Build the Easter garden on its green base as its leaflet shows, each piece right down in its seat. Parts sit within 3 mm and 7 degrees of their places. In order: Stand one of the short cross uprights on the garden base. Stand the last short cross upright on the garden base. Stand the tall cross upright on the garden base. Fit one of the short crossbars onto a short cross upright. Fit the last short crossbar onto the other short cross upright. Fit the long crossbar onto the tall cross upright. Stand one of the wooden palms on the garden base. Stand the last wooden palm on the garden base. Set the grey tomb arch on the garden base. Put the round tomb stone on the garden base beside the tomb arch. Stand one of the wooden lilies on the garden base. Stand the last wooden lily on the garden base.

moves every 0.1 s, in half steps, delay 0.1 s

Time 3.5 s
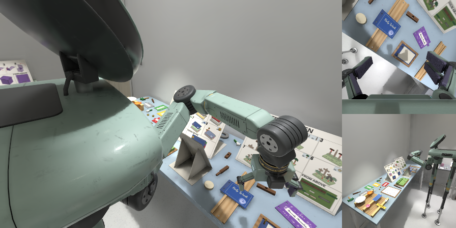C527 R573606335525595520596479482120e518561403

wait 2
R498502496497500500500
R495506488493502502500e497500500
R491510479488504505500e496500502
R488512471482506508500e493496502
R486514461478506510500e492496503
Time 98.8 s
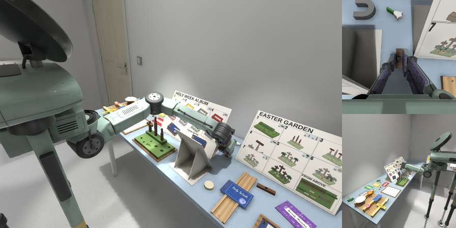C527 R584645429542581542571500430016e480582447

R492416493
R495412496
R497410497
R498408499
R500408500e499480492
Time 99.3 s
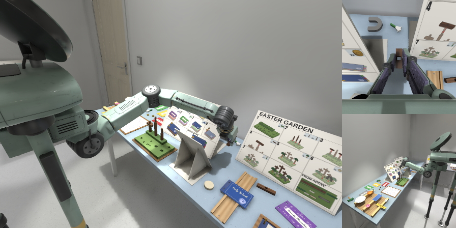C527 R582626427542581541571500430016e478573446

R500410500e504486490
R502410501e506494490
R499410502e506488487
R495418506500498500500e499478489
R479432519498492496500
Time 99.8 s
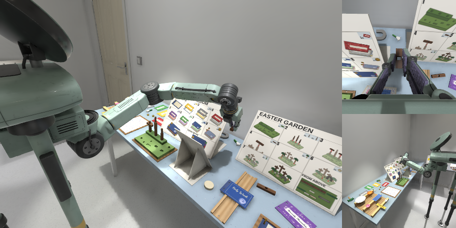C527 R582600427541581541571499430016e478567443

R460452534497486495500
R440476551494480492500
R425492565491474489500e432496557
R417500571489472488500e422502562
R414500571489472488500e419502557
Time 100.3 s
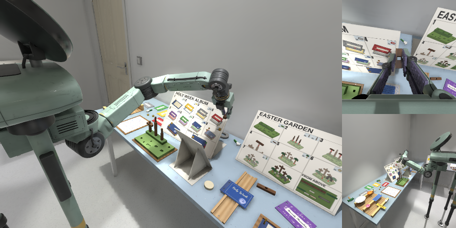C527 R571591437541580544580492440016e468565451

R416502570489472488500e420506552
R416504573491470489500e417508547
R417502571491472489500e419510541
R417500571489472488500e416514539
R417500568489472488500e415516534
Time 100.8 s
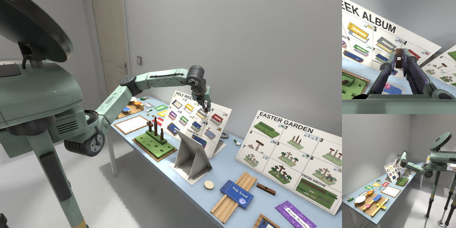C527 R549591455539579547590478462016e446567464

R414502571491470486500e413520530
R417502568491472486500e414518523
R418502570491472486500e413516518
R418500570492472488500e409508511
R418500570492474488500e411508505
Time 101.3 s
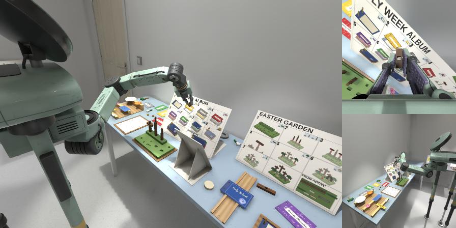C527 R527591473537579549592464488016e423571471

R416500570491474486500
R416500570492472485500
R417500571492472485500
R418500570493472486500e427528495
R420500568493474486500e428524491
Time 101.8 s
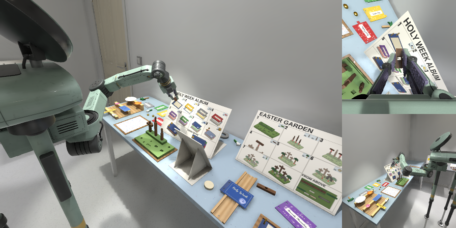C527 R504591493535578552586451515016e397579472

R425500562493476486500e435524489
R444500547495482490500e457520492
R463500531497488495500e471512494
R484500515500494497500
hold
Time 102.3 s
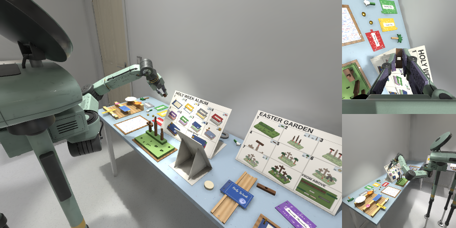C527 R489591505534577554577445531016e387583470

hold
hold
hold
hold
B498498500
B494493500
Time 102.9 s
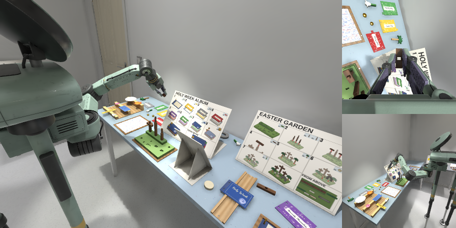C527 R489591505534577555577444531016e387583470

B489487500
B485481499
B481476499
B477472499
B473468500
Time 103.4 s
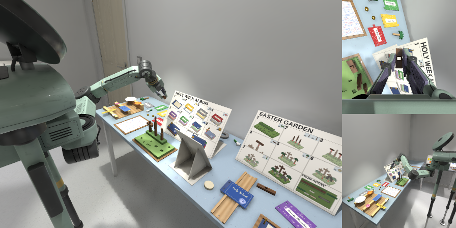C527 R490591492534577555577444531016e388583457

B470464500
B467461499
B466459499
B464457499
B463455499
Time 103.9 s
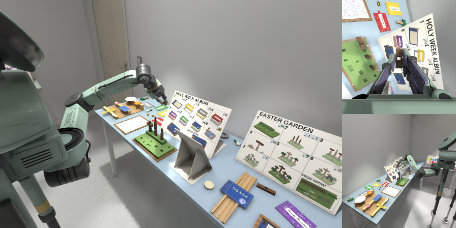C527 R491591468534577555577444530016e388583436

B462454499
B463455499
B464456499
B465458499
B467460499
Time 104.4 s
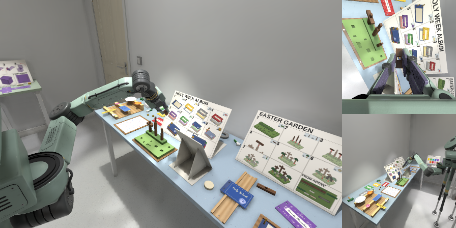C527 R493591435534577555577444530016e390583400

B469463499
R499502502 B472466500
B476470500
B479474500
R502500501497500500500 B483480499
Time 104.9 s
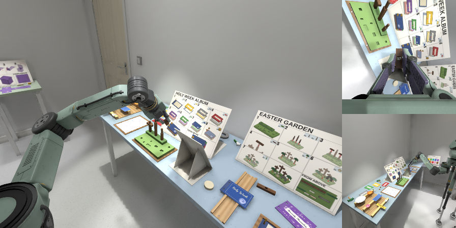C527 R494591414534576555577444530016e391583382

B487485499
B492490500
hold
hold
R499502502
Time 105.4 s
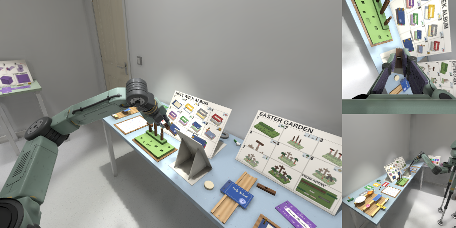C527 R494591407534577554577445531016e392583373

hold
hold
hold
hold
R501506511499498504500
R499512526496494510500
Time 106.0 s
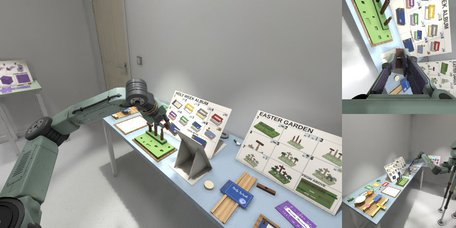C527 R494591407534577554577445531016e392583373

R499522547494488519500
R499528565493482526500
R498534578492480530500
R499536581492478533500
R499538584494478534500
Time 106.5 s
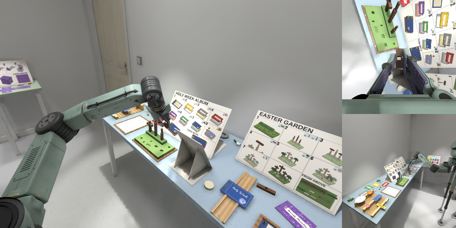C527 R494597420514585552582461542016e402578375

R502538584497478534500
R500536582498478533500
R499536584500478534500
R497538580501480533500
R496542568502484528500
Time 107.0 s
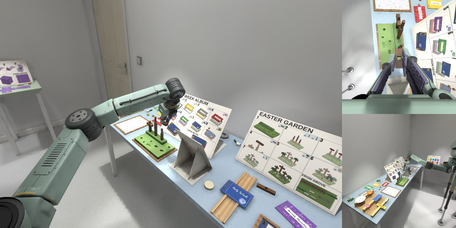C527 R493608444474585545578491562016e434576375

R493546554501488520500
R489550538504494511500e534522498
R489542522
R492530512
R498514506
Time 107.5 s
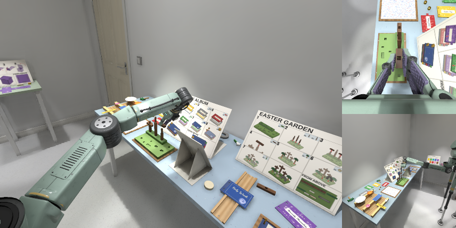C527 R491618454460581544574500567016e444581374

hold
hold
hold
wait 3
R498506499497500500500
R498512499
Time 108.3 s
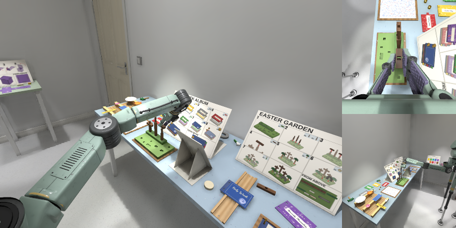C527 R491620455461581544574500567016e443582374

R498514499
R500510500
R500506500
R500506500
R500506500
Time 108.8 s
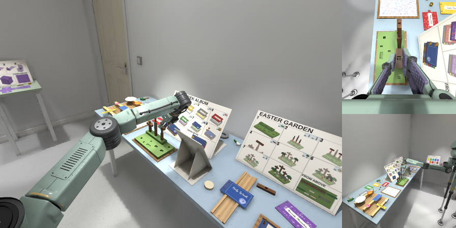C527 R491622454461581543574501567016e443583374

R500506500
R500504500
hold
hold
R500508500
R500518500
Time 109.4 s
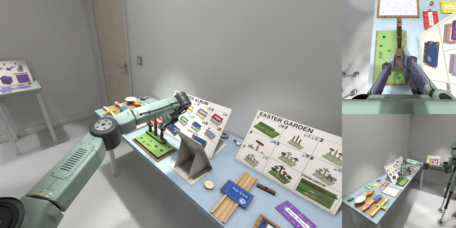C527 R491623454461581543574501567016e443583375

R500524500
R500522500
R500520500
R500520500
R498516499
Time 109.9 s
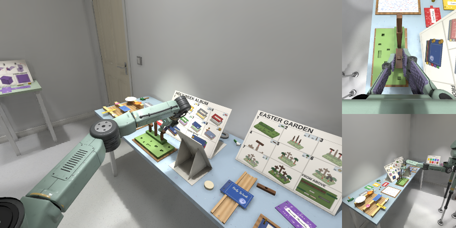C527 R491629454461581543574500567016e442587375

R498510499
R500502500
hold
hold
hold
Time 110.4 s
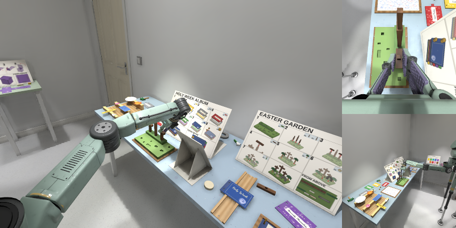C527 R491630454461581543574500567016e441587376

R500502500499500502511
hold
hold
hold
R500496500
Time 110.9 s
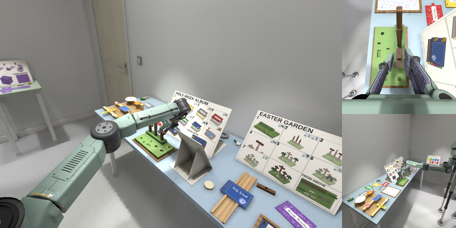C527 R491631454460581543574501567027e442587375

R501490498
R503478497
R505464494
R508452491
R510442488e514466491
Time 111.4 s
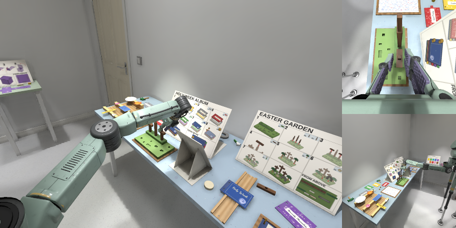C527 R491626454460581543574501567027e443585375

R512438486500500500504e513462488
R514444483498502499500
R515454473497508497507
R517460459493516496500
R520462443488524495500
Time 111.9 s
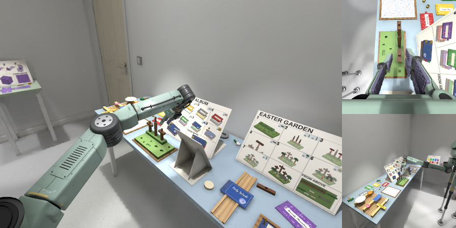C527 R495612449462582543576501565034e444578373

R528458431487530494500
R529456424488532492500
R528454421487534491500e463474500
R527456423488534492500e466474497
R531454421488536492500e470476495
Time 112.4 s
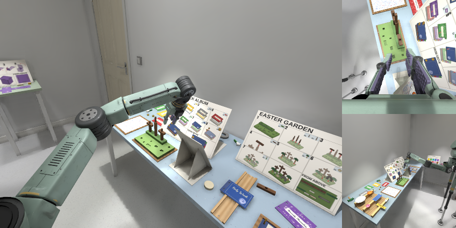C527 R502600430480588542591501541034e432570373

R531454421491536492500
R531452421491536492500
R530454423494536492500
R530454423495536490500
R530456423498536490500e485488495
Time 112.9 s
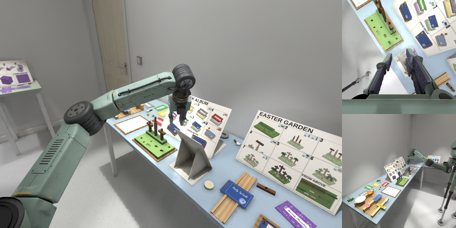C527 R509588410499591540599496510034e427567373

R531454421498538490500e491486495
R530454423499538492500e494488495
R530454423502536491500e498490496
R530454423504536490500e501490496
R531452421504536490500e504490495
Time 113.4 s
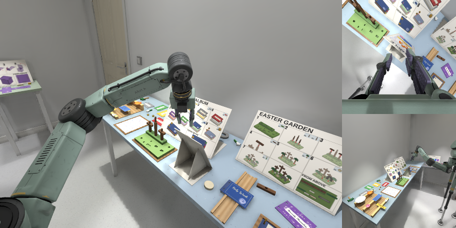C527 R516578393518591538598489481034e425564371

R528452421505536491500e507490495
R530454423508534491500e510490495
R531454421509534489500e512490495
R531454421510536488500e514490493
R529454424512534489500e514490493
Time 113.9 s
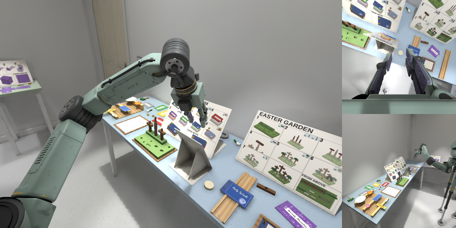C527 R525564370539585535584483448034e428561370

R527456426512532489500e518488492
R523464440511526491500e515488492
R517474459508518494500
R510486477504510495500
R504494490
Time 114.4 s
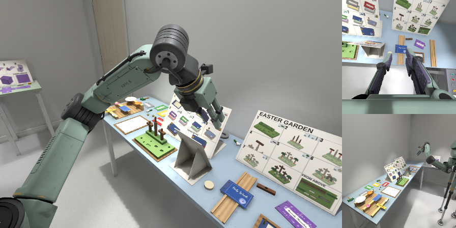C527 R531555355553579532569483429034e431558368

hold
hold
hold
B502501500
B507504500
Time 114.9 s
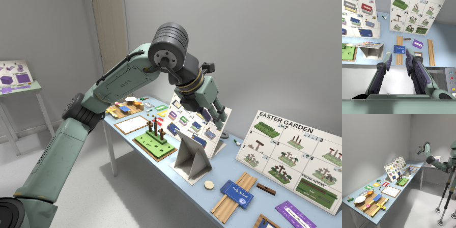C527 R531555355554578532568482429034e431558368

B514509500
B523515501
B530519501
B538524501
B543527501
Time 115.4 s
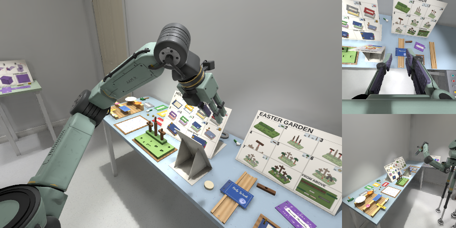C527 R533555364554578532568483429034e434558378

B549531501
B553533501
B558536501
B561538502
B561538502
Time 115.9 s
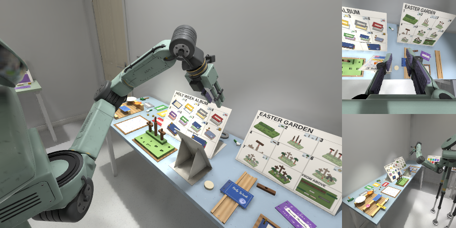C527 R543555398554578532568482429034e444558415

B562539502
B562539501
B562539502
B558536502
B556534502
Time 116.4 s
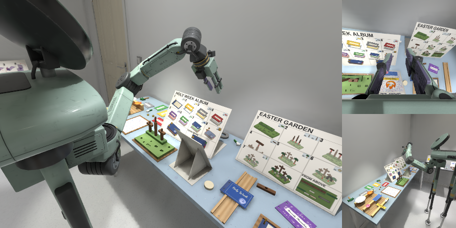C527 R552555436553578532569482430034e453558451

B550531501
B545528501
B539525501
B533521501
B525516500
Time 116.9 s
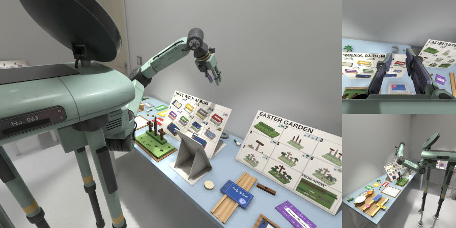C527 R559555461553578533569482430034e459558473

B518511500
B510506500
hold
hold
hold
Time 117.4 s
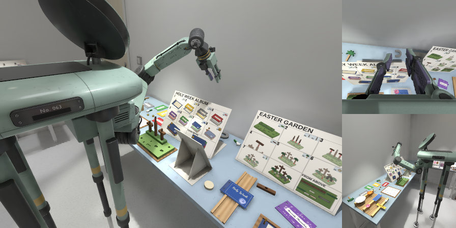C527 R561555471553578533569482430034e462558482

hold
hold
R506512487500506503500
R515526471500512506500
R527546447501522508500
